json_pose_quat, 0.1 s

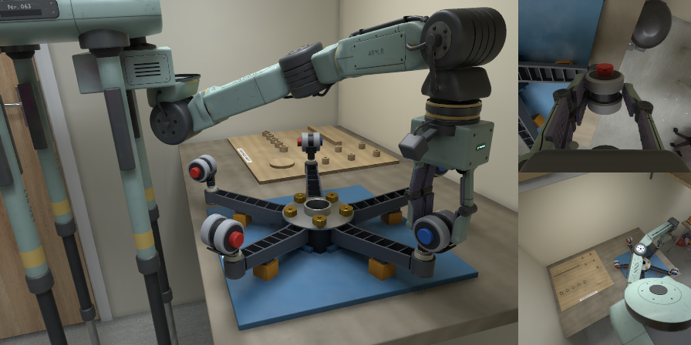R 549 -571 151, 0 0 -100, 29 -96 0, 49. Base. Camera 197 -978 419, 21 91 -35, 97 -25 -6
{"arm": {"position": [0.549, -0.571, 0.151], "rotation": [0.000, 0.989, 0.147, 0.001], "gripper": 0.049}, "base": [0.000, 0.000, 0.000]}

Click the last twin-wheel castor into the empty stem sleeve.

{"arm": {"position": [0.549, -0.571, 0.133], "rotation": [0.000, 0.989, 0.147, -0.001], "gripper": 0.040}}
